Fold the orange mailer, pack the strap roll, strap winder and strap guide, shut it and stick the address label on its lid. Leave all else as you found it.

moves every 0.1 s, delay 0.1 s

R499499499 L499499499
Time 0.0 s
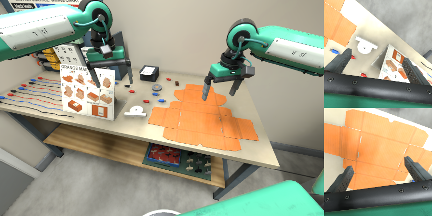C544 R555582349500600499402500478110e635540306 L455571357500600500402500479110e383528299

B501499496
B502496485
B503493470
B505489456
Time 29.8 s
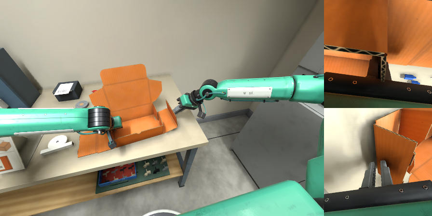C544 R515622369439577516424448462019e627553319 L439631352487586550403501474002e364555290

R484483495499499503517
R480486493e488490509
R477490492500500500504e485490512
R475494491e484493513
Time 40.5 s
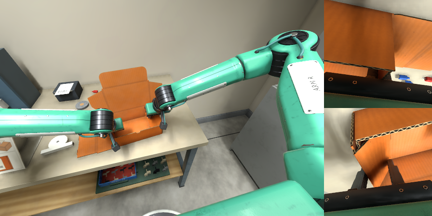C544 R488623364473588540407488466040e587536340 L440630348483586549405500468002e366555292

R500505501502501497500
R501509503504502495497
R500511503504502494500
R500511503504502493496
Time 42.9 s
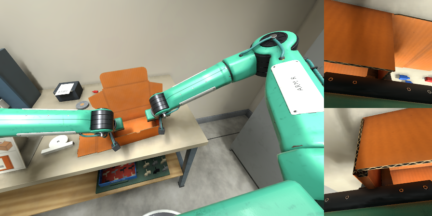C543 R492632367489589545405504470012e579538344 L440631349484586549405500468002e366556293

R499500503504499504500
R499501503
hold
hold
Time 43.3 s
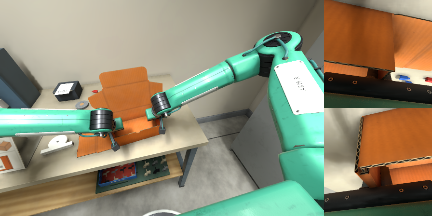C544 R492631366486588546405501469010e580538343 L440630349484586548405500468002e366555292

R500501501501499501500 L500504500502500501517
R499500501501499502495 L501495498501500500500
R499499501501499502495 L504477489
R500500500501500501495 L507460479501500501500
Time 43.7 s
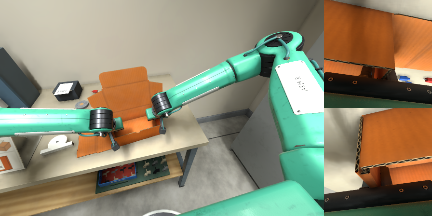C544 R492630366485587546405500469009e582538342 L441630348484587547405501468019e366554291

R500500499502500500495 L504457478498500499500
R501500500501500500495 L497464483494501497500
R505501505501502500500 L487480494489502495500
R509500511501503500500 L480493504486502493500
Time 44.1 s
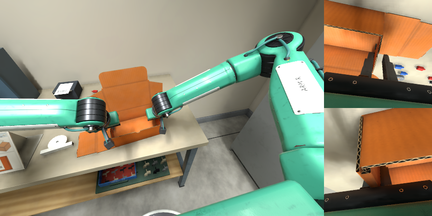C544 R492630366484587546405499468009e582538342 L441613339486589544405501469019e362546286

R509500512501503500500 L476500509484502492500e485501482
R507501510501503500500 L476500509484502492500
R504503505 L476500508484502492500
R502505501 L475502506485502492515
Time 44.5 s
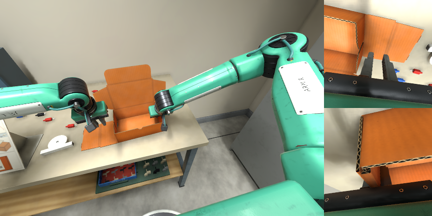C544 R495631371487587547404500473009e584538341 L431611343499598519404505471019e355546278

R501505500 L470512502488502494500
L466524497492501496516
L467534494496501498500
L472538492
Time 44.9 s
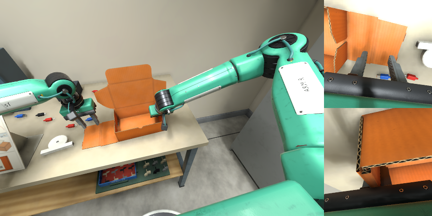C544 R495631371487587547404500473009e584538341 L419617344508600504404508473049e352551274

L484532494e496512494
L496522498
L502515500
L502512499
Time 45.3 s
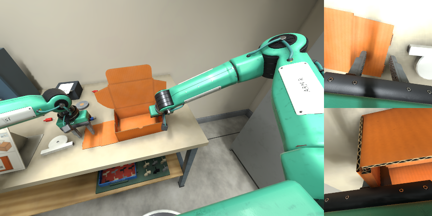C544 R495631371487587547404500473009e584538342 L411631342508600503404509473049e349557270

L501506500
hold
hold
L503504501
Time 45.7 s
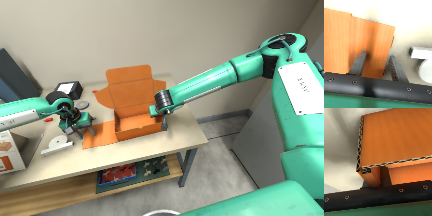C544 R495631372487587547404500473009e584539342 L411633343507600503404508473049e349558271

L506502501
L508501502
L510500502
L508496501
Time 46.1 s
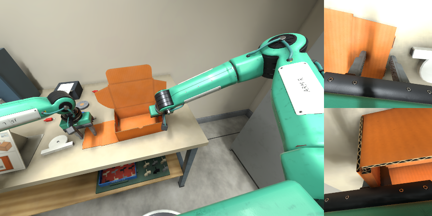C544 R496631371487587547404500473009e584538342 L412633343507600502404507473050e350558272

L506492501
L506486501501501498500
L508482502501501497500
L511480502501500495500
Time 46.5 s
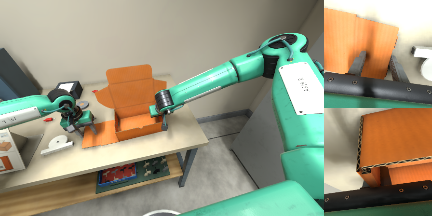C544 R496631371487587547404500473009e585538341 L413630343507600502404508473051e350557272

L513479503502500494500
L516479504502500494500
L519481505502500494500
L521485505502500494500e504495506
